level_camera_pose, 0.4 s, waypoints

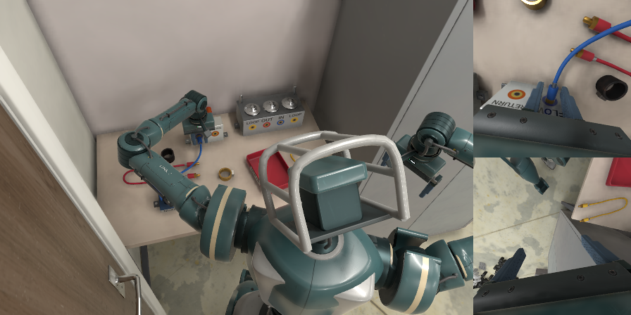R 444 790 519, 7 99 7, -64 -1 77, 110. L -131 1055 857, -1 100 2, -97 0 -23, 33. Base. Camera 1107, 1 81 59, 100 -1 0
R611698380507599507436499577110 L467764464499600502403500477033 B500500500

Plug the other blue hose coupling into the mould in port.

L467760464
